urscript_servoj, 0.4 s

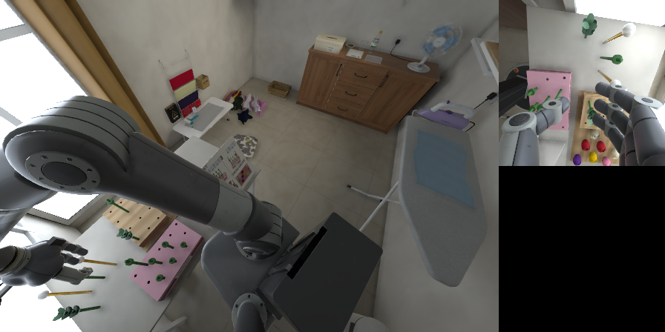R joints -37 32 23 94 -33 66 29, 403 469 1075, 2 1 -100, 95 31 2, 40, tips 0 -33 176, 30 30 178, 0 31 178, -30 30 178. Torso joints 837. Base. Camera -9 106 1695, 41 -40 -82, -70 -71 0
servoj([-0.6396, 0.5552, 0.4066, 1.6413, -0.5786, 1.1478, 0.5059])
rq_move(188)
set_thumb([0.000, -0.033, 0.176])
set_index([0.030, 0.030, 0.178])
set_middle([0.000, 0.031, 0.178])
set_ring([-0.030, 0.030, 0.178])
set_torso([0.837])
set_base([0.000, 0.000, 0.0000])

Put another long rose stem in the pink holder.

servoj([-0.7389, 0.8157, 0.3596, 1.2122, -0.6697, 1.3708, 0.3993])
rq_move(187)
set_base([0.000, 0.000, 0.0002])
